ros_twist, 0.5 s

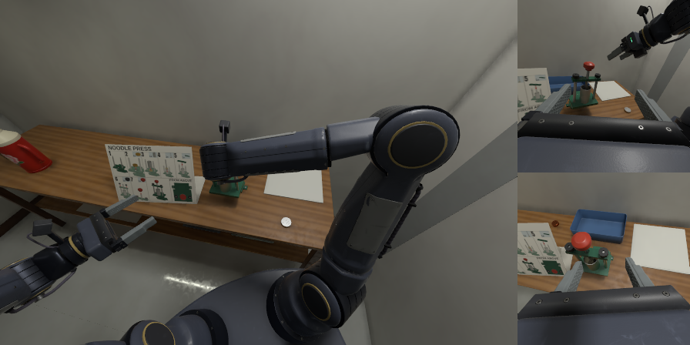R 476 -65 384, 71 -18 -68, -25 -97 0, 73. L 374 205 371, 51 -86 -7, -85 -51 12, 110. Base. Camera 47 -24 788, 64 -21 -74, -31 -95 0

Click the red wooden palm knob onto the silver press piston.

finished: true
